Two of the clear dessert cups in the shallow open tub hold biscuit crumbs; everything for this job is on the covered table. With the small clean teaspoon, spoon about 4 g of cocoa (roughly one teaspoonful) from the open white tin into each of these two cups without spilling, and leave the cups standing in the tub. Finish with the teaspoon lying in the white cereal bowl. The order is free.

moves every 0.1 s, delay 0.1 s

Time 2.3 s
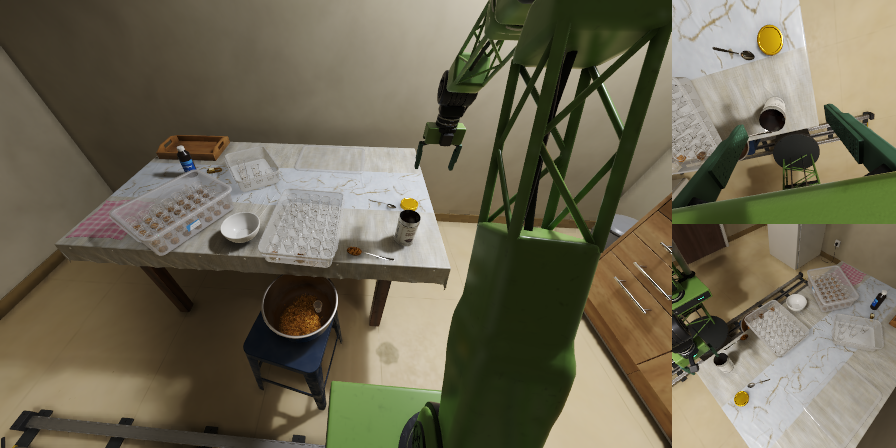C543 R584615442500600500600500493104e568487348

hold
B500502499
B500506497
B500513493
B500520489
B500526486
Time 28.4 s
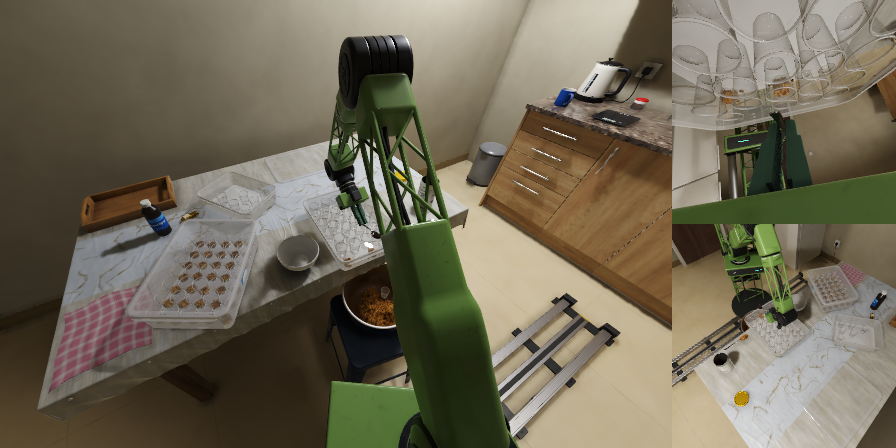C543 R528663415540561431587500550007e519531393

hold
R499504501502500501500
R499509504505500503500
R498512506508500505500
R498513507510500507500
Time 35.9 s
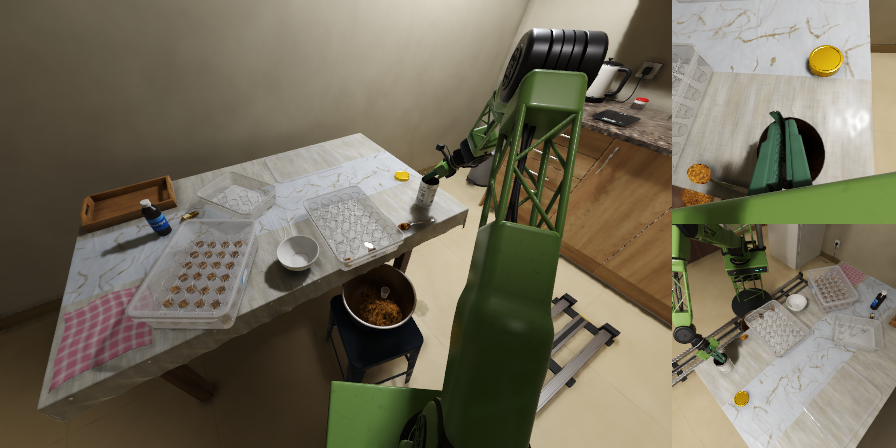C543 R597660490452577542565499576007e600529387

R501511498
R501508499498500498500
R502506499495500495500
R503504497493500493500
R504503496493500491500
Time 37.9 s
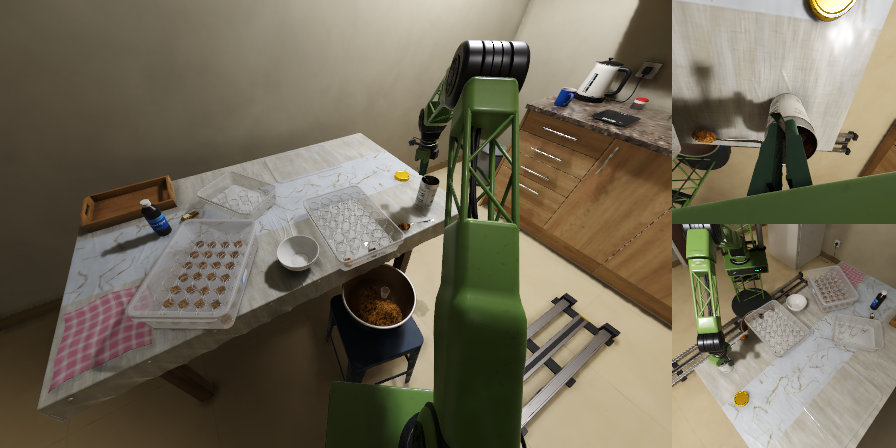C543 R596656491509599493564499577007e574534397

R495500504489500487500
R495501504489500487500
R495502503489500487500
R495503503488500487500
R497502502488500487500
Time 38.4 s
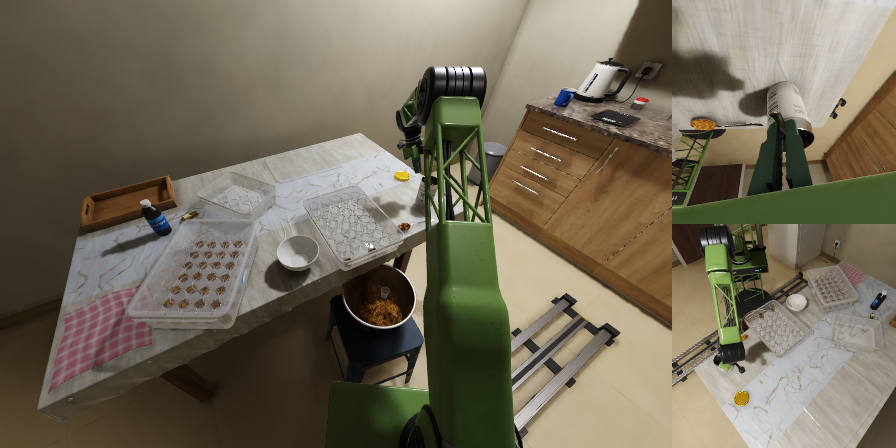C543 R593656493536589471564499577007e562551409

R497503502489500487500
R498503501489500488500
R498501501489500488500
R500499500489500487500
R500496499489500487500
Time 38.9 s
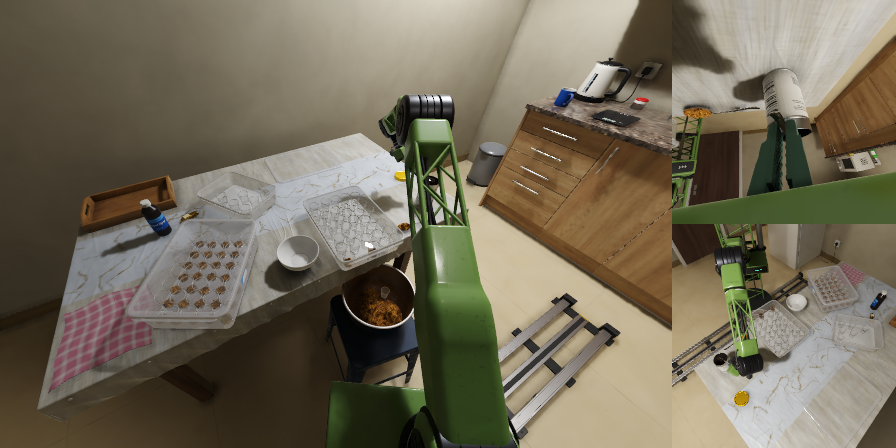C543 R592657494553573456564500577007e556565416

R500496499490500490500
R500497499493499493500
R501498498496500496500
hold
hold
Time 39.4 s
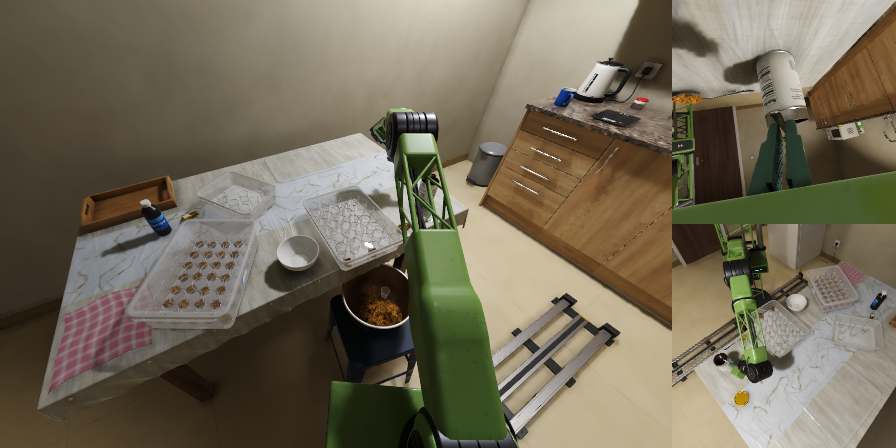C543 R592655494564556447564500577007e552576420

hold
hold
hold
R498500498
R496500496
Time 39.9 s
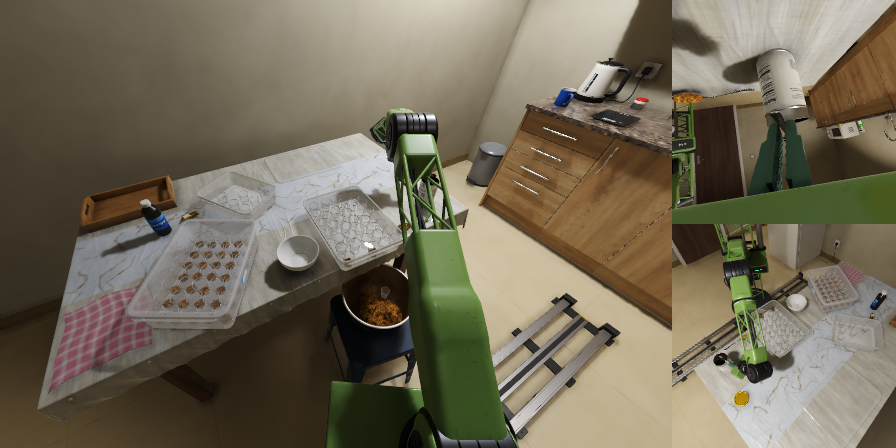C543 R592655494564556447564500577007e552576420

R492500493500502500500
R488500489500503500500
R484500484500504500500
R479500479500505501500
R475501475500506501500
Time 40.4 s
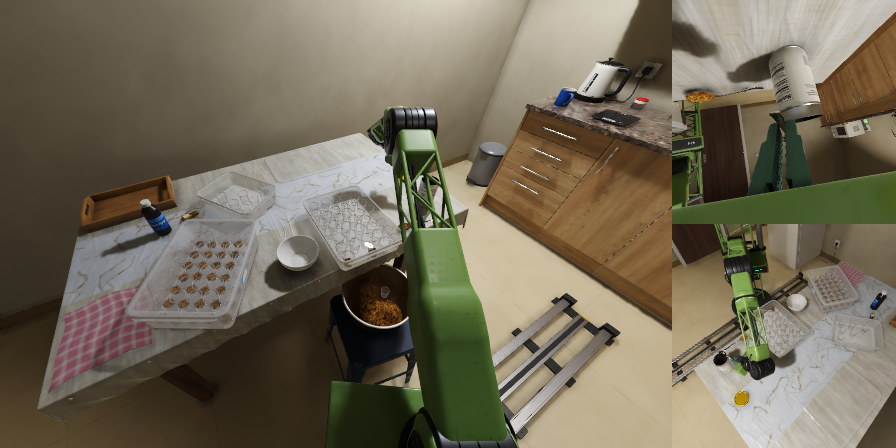C543 R587655488562556444567500574007e550571419

R471500472500507501500
R469500471501507501500
R469500470501508501500
R468500468500508501500
R468501468500508500500
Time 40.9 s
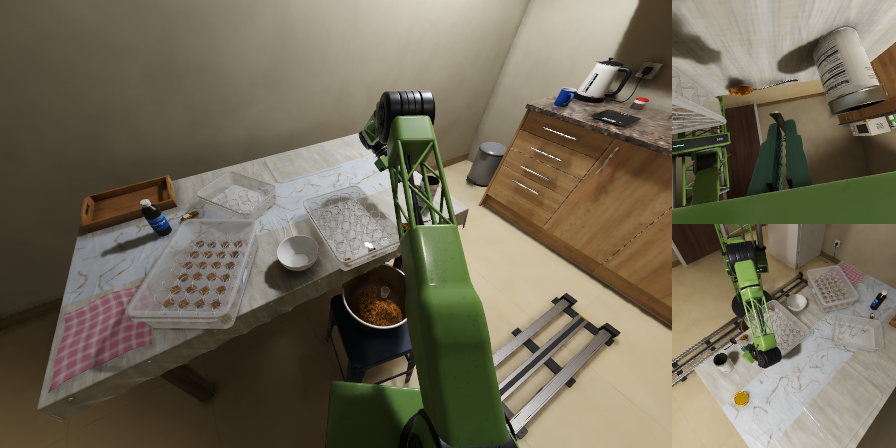C543 R570655471553557437576500564007e542557412

R469502468500508500500
R469502469500508501500
R468502469500508501500
R469502468500508501500
R469502468500508501500
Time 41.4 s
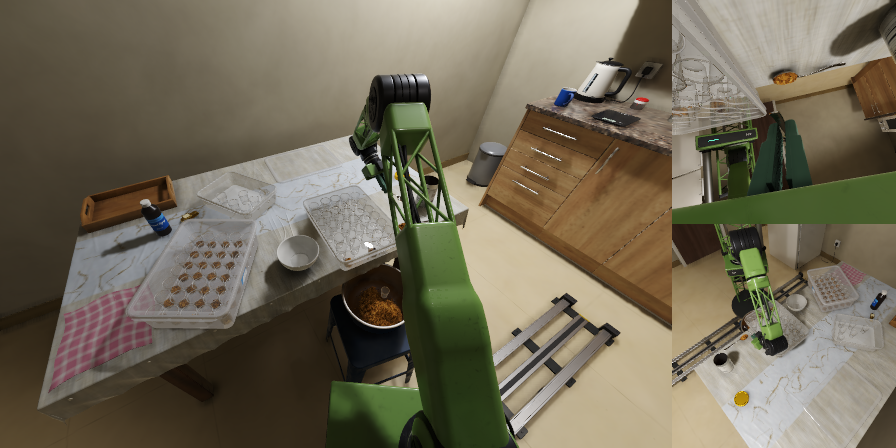C543 R554656455545557431584500554007e536549408

R469503468500508501500
R469504468500507501500
R469504468500507501500
R469505468501508500500
R470505468501508500500
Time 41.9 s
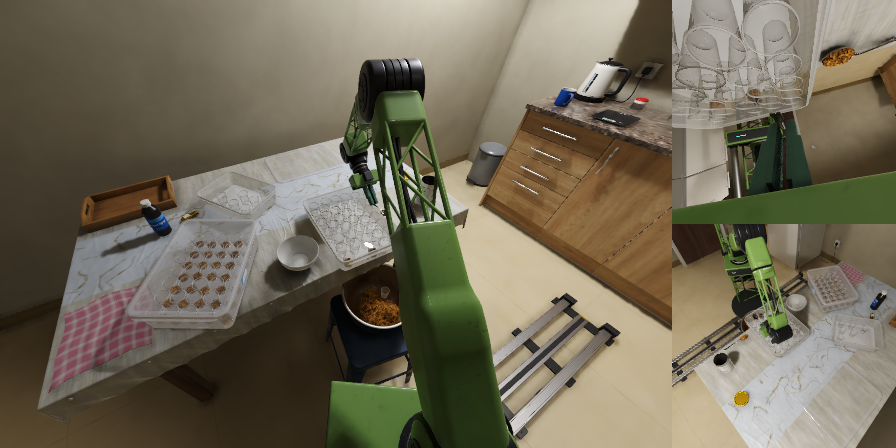C543 R538658437535558426591500543007e529541402

R470504468500508501500
R469505468500508501500
R470505468500508501500
R471504469500507501500
R474504473500506500500
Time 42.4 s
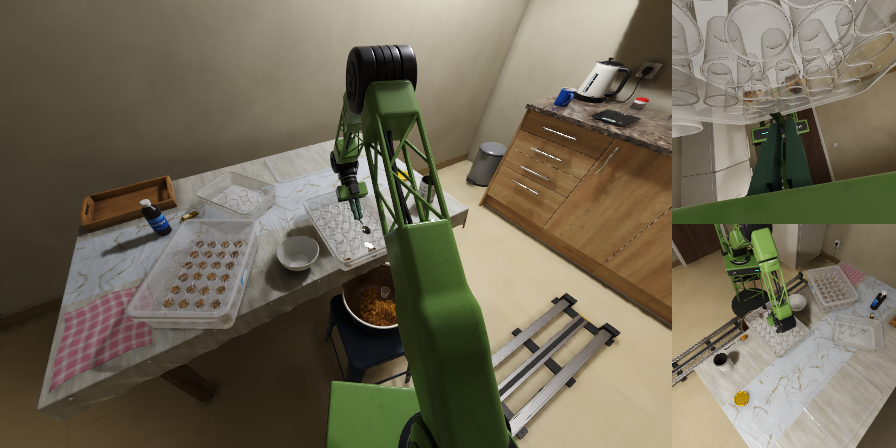C543 R521661419523559422596500529007e522535396

R478503477501506500500
R483502482501505501500
R487502486500503501500
R491502491500502500500
R495501495500502500500
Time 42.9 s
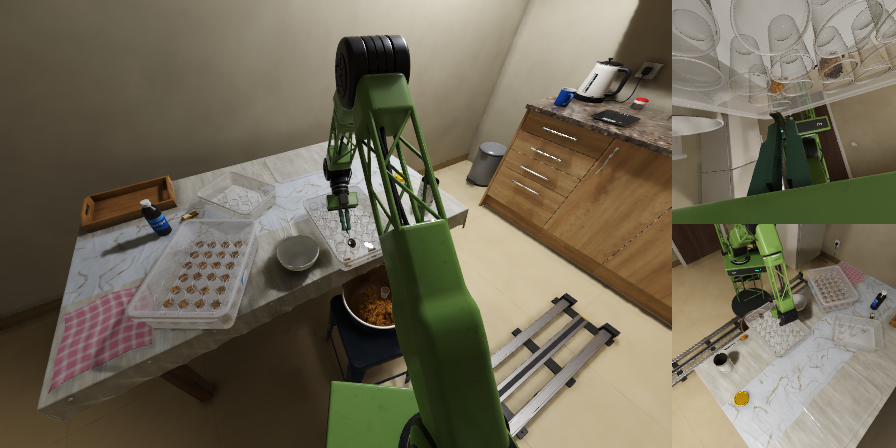C543 R510662407516559421598500520007e517531392

R498500497
hold
hold
hold
R500504502502500500500
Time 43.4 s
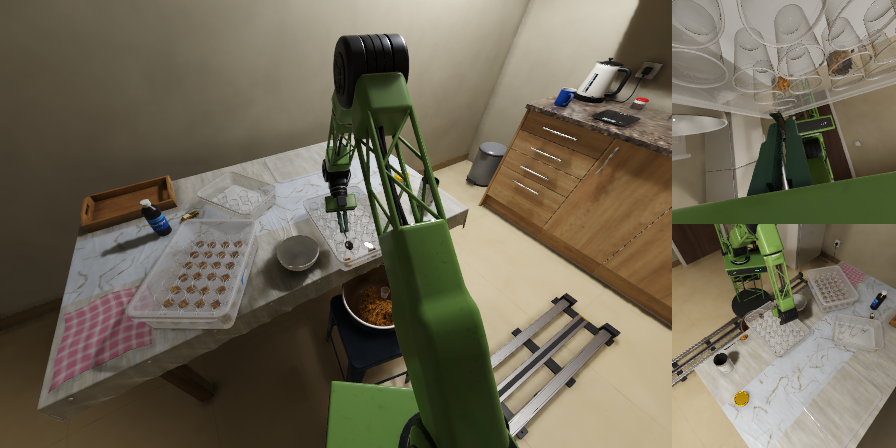C543 R509663405515559421598500519007e517530391

R500508505506500501500
R500512507509500502500
R500513507512500504500
R499509507513500508500
R499501504512500511500
